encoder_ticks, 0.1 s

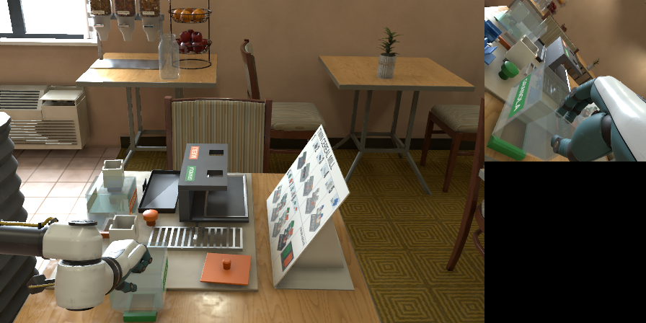R joints 30 20 64 81 -91 -98, 519 -196 893, 22 44 -87, -4 90 44, 23, tips 15 28 124, 24 66 125, 6 66 125, -10 41 62, -22 40 56. Torso joints 438. Base. Camera 781 -962 1516, -6 91 -42, 100 7 2
2392,2271,2779,2973,1009,931,23,15,28,124,24,66,125,6,66,125,-10,41,62,-22,40,56,438,0,0,2048

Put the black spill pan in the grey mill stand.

2385,2278,2814,2981,1004,960,23,15,27,124,24,65,125,6,66,125,-10,41,64,-22,40,58,438,0,0,2048
